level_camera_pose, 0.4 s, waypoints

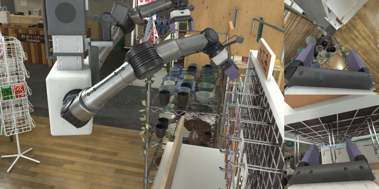R 377 340 1135, 69 71 -17, -24 0 -97, 78. L 224 252 1611, 17 94 -28, -94 8 -33, 94. Base. Camera 1986, 1 37 93, 100 -3 0
R594585534569571483476500403078 L556563653517594472406508467094 B500500500

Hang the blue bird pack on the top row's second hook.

R578574538568571483476500403094
